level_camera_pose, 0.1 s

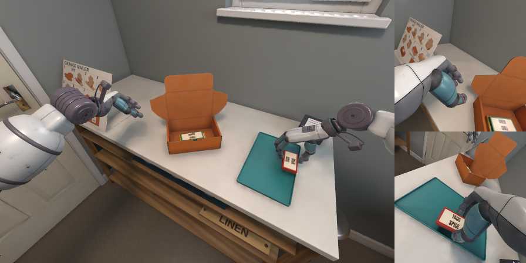R 379 524 436, 0 100 0, -89 0 45, 49, tips 21 14 153, 30 84 155, 6 85 154. L -257 400 579, 61 72 34, 48 0 -88, 34, tips 21 -31 153, 30 -85 154, 6 -86 154. Base. Head -2 42. Camera 1466, 0 67 75, 100 0 0
R595631359500600500411500545049t500500500i500500500m500500500 L436600395561572534548500412034t500500500i500500500m500500500 B500500500 E500500

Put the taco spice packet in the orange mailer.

R590621363500600500413500549035t501512499i500493499m500497499 L436600395560572534548500412035
